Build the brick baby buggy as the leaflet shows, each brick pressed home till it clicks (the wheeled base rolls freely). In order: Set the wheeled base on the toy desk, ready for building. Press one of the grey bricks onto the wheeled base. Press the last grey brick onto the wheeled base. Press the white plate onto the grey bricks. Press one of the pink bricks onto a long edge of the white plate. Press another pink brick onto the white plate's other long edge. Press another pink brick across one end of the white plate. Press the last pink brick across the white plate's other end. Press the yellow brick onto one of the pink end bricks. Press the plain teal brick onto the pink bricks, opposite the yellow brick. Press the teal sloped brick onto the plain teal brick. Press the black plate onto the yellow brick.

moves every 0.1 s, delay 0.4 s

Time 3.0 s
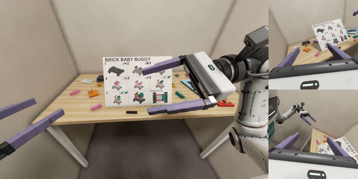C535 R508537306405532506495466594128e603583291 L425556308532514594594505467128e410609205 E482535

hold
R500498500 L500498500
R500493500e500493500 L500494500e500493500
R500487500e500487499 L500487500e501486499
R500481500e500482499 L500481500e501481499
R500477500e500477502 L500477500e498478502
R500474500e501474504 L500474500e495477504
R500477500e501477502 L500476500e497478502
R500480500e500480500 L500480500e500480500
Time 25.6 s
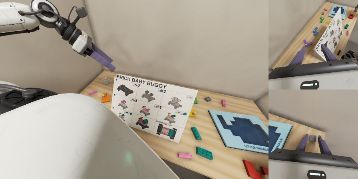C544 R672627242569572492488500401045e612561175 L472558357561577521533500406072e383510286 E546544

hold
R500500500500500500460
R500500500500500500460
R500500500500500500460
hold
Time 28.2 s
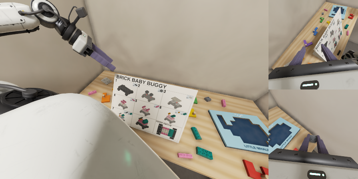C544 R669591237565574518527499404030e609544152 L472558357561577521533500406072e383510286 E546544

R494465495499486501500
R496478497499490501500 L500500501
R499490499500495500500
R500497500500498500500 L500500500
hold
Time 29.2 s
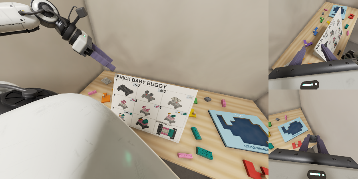C544 R664558232550577541563500423030e603536141 L472558358561577521533500406072e383510286 E546544

L540488479500492500500e512482511
L541487479500493499500e514485518
L541487479500493499500e518482521
L541487479500492499500e523477522
L541487479500492499500e529472520
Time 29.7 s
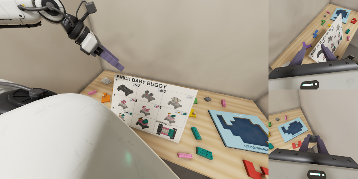C544 R664558232550577540563500422030e603536141 L485554351558577528543501410072e387502286 E546544

L541487479499493499500e534470518
L541487479499493499500e539471516
Re499497498 L541487479500493499500e543472513
L541486479500493499500e546473511
L540486479500493499500e548476508
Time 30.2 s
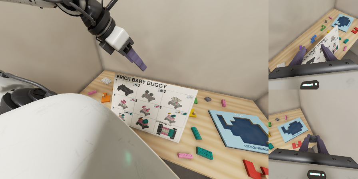C544 R664558232550577540563500422030e603536141 L507547339552577537556501417072e400488296 E546544

L540487480500492499500e548484513
L538488480500493499500e551498531
L531490484499494499500e547510542
L522493489499494499500e541518541
L512496494500496499500e526515526
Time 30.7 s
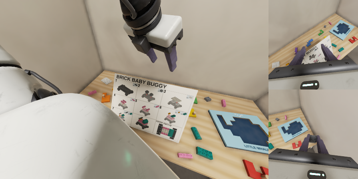C544 R664558232550577540563500422030e603535141 L530540327547577544567501426072e425472302 E546544

hold
hold
hold
hold
L501500500
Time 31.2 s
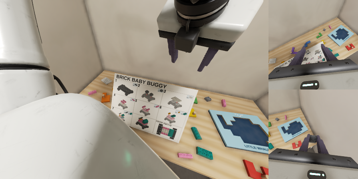C544 R664558232550577540563500422030e603535141 L544535320541577549576501435072e448475318 E546544

B499500502
B498500508
B497500518
B497500529
R500500502 L499500501 B496500538
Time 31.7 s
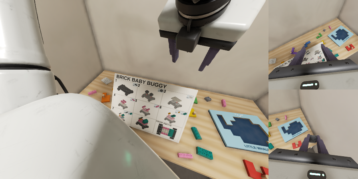C544 R664557232550577540563500422030e603535141 L544535320542577549576501434072e449476319 E546544

B494500547
B492500555
R499499500 B492499562
L499500500 B491499567
R500500501 B491499572
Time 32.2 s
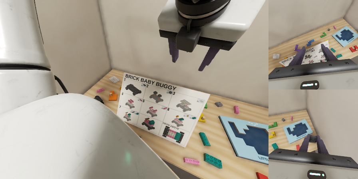C544 R664558232550577540563500422030e602535139 L544535320542577549576501434072e450476319 E546544

L499500500 B490499576
B490499578
B490500578
R500500500 B490500577
B490499576
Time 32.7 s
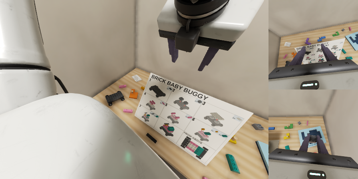C544 R664558233550577540563500422030e601535138 L544535320542577549575501434072e451476320 E546544

B491499573
B491499568
B492500561
B493500554
R500500499 B494500547
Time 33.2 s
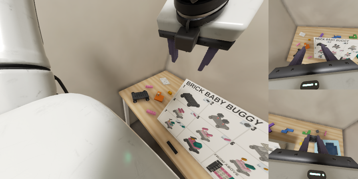C544 R664557233550577540563500422030e602535139 L544535320542577549575500434072e451476320 E546544

L501500500 B495500539
R500500499 B496500529
R500500499 L501500499 B498500519
B499500509
R501500499
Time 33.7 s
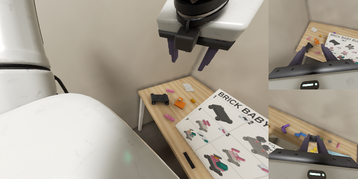C544 R664558233550577540563500422030e602535140 L544535320542577549575500434072e450476320 E546544

L501500500
R500500499
hold
hold
hold
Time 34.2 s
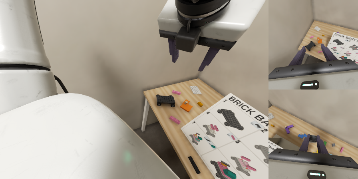C544 R664557232550577540563500422030e603535141 L544535320542577549575501434072e448476319 E546544

E489501
E463504
E430509
E399513
E380516
E376516
E389514
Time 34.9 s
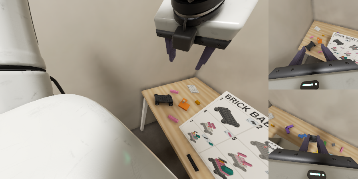C544 R663557240548577543567500426030e607535146 L540535322539577551579501438072e444475316 E543544

E416510
hold
hold
hold
hold
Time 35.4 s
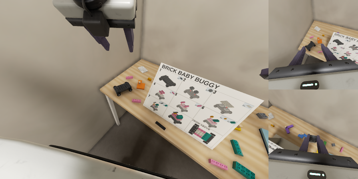C549 R630556332515577562597500476030e637534222 L482534329504577564600501493072e406474270 E509549

hold
hold
hold
L499498501
L492489507502498498500
L478471518507494494500
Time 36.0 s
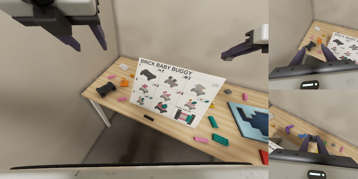C550 R612556352505577564600500493030e636533246 L466533325493577564599501510072e401474254 E499550

L463456525510492490500e475509478
L458454523510492490500e474511476
L468468515507494493500
L485486507504496497500
L496496502
hold
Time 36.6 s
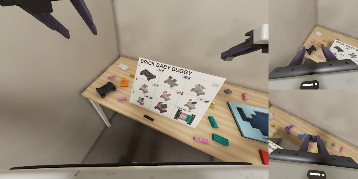C550 R612556352504577564600500493030e636533246 L457522332494571570598491517072e394476249 E499550

hold
R499489500
R498478500500499500500
R492468500500498500500
R486461501500497500500
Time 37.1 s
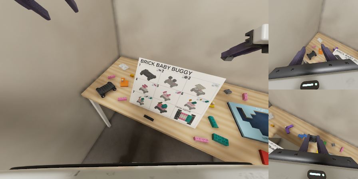C550 R612556352505577564600500493030e636533246 L448513336495567574596483522072e390479245 E499550

R475460502500495500500
R465464502501494500500
R457472502501494500500
R452480502500493500500
R449489502500493500500e487488522
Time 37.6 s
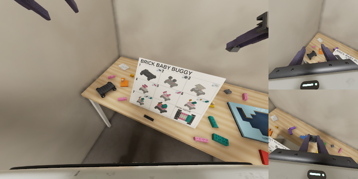C550 R608542352503576564600500496030e635531252 L448513336494567574596483522072e390479245 E499550

R448496502501493501500e487491520
R447501502501493501500
R447505502501493501500
R447508502501493500500
R448510502500493500500
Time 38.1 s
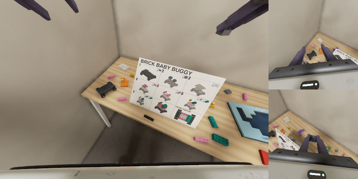C550 R584529353495576565600500508030e627524267 L448513336494567574596483522072e390479245 E499550

R448512502500493501500
R449515502501494501500
R450517501501494501500
R450517501501494501500e478501519
R451519501500494500500e478502518
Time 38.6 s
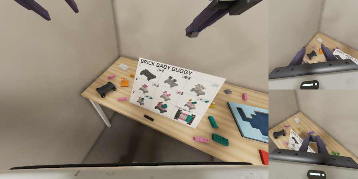C550 R555531355486575564598500521030e618523279 L448513336494567574596483522072e390479245 E499550

R451520502501493500500e476504518
R452521502501493501500
R453522501500494501500
R453524501500494500500
R454525502501495500500
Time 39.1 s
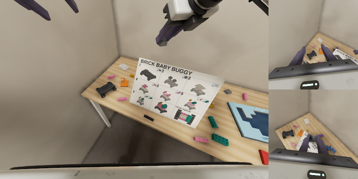C550 R527541355478575563595500532030e606523291 L448513336494567574596483522072e390479245 E499550

R455526501501495501500
R455526501501494501500
R456528501501494501500
R456529501501494500500
R457530501501494500500
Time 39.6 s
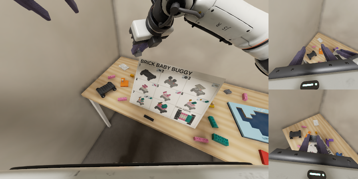C550 R501554356472574561591500542030e590528300 L448513336494567574596483522072e390479245 E499550

R458531501501494501500
R460532501501495501500
R461534501500495501500
R462536501500495501500
R464537501501495500500
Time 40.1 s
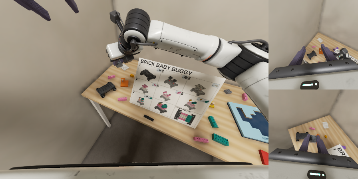C550 R476570357465574558585500552030e572536305 L448513336494567574596483522072e390479245 E499550

R466538501501495500500
R468540500501494501500
R473540501501495501500
R479538501501496500500
R486533500500497500500
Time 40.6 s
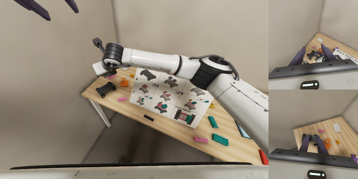C550 R454589357459573555580500560030e556546305 L448513336494567574596483522072e390479245 E499550

R492528500500498500500e492510495
R497521501
R499514500500499500500
R500507500
R500502500
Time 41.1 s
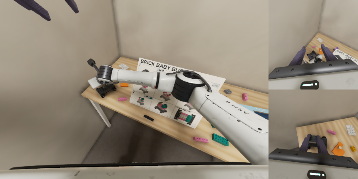C550 R441610357454572551574500567030e544556301 L448513336494567574596483522072e390479245 E499550

hold
R500500500
hold
R499501503500501500500
R499504506500502500500
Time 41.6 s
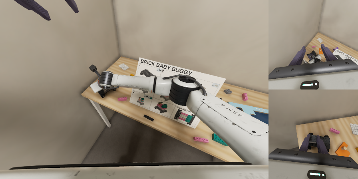C550 R439617358453572551573500568030e542558300 L448513336494567574596483522072e390479245 E499550

R499509504500502500500
R500513501
R500509500
hold
hold
hold
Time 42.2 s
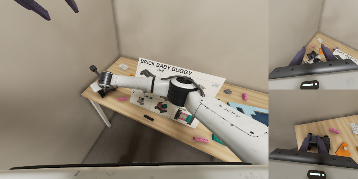C550 R439619359454572552575500566030e540559299 L448513336494567574596483522072e390479245 E499550

hold
R500501500
R500502500499500500500
R500503500
R500504500
R501505499
R502507500
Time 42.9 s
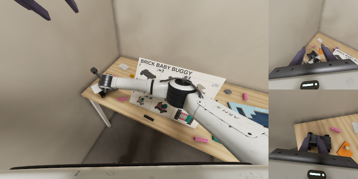C550 R439621359454572552575500566030e540560299 L448513336494567574596483522072e390479245 E499550

R503512500499501498500
R504516500498501498500
R504515499497501498500
R505517500
hold
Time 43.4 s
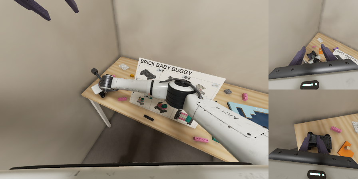C550 R439622359454572552575500566030e540561299 L448513336494567574596483522072e390479245 E499550

hold
R504513500498501498500
R503509500
R503506500499500499500
R502504501 L500500501
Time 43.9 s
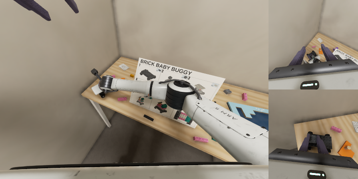C550 R439623360454572552575500566030e539562299 L448513336494566574596483522072e389479245 E499550

hold
R501503500
hold
hold
R501502500500500499500
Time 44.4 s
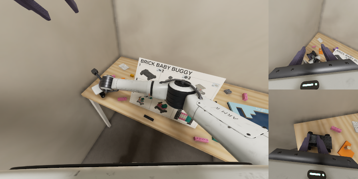C550 R439623359454572552575500566030e540562299 L448513336494567574596483522072e390479245 E499550

R501501500500500500510
R500500500
hold
hold
hold
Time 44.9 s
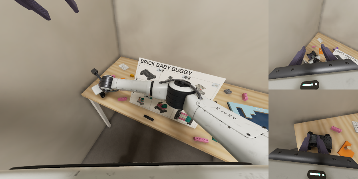C550 R439623359454572552575500566030e539562298 L448513336494567574596483522072e390479245 E499550

hold
R500498500
R500490500
R501481499
R505472495
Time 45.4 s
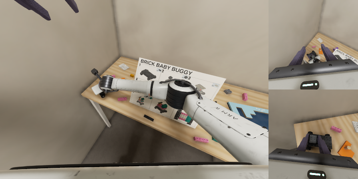C550 R439623359454572552575500566040e540562298 L448513336494567574596483522072e390479245 E499550

R510467489
R518470481
R523477474
R522484476
R516490482e517492504
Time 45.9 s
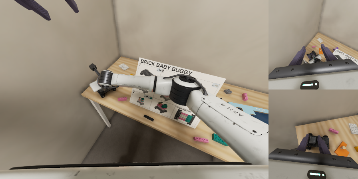C550 R441613357454572552575500566040e542558300 L448513336495567574596483522072e390479245 E499550

R508496491e509494502
R503500497
hold
hold
B500500501
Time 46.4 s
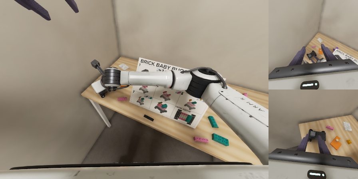C550 R450603346454572552575500566040e556553304 L448513336495567574596483522072e390479245 E499550

B500500509
B500500523
R499500500 B500500540
R498500500 L498500499 B500500553
R498500499 B500500562
B500500567
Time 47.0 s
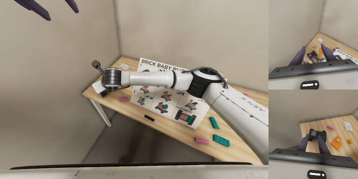C550 R451603346454572552575500566040e557553303 L448513336494567574596483522072e390479246 E499550

B500500567
L500500500 B500500561
B500500552
B500500540
B500500524
